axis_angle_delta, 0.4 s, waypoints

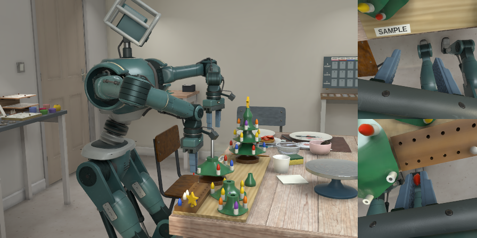R 370 -186 94, 0 0 -100, 1 -100 0, 12. L 356 173 184, 0 0 -100, -33 -94 0, 55. Base. Camera 787 -1558 535, -32 93 -18, 95 32 -2

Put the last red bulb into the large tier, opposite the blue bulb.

right position: -2.3 7.7 2.6; rotation: 0.33 0.72 0.62 0.1; gripper: 0.8
left position: 0.0 0.0 0.0
base: 0.0 0.0 0.0
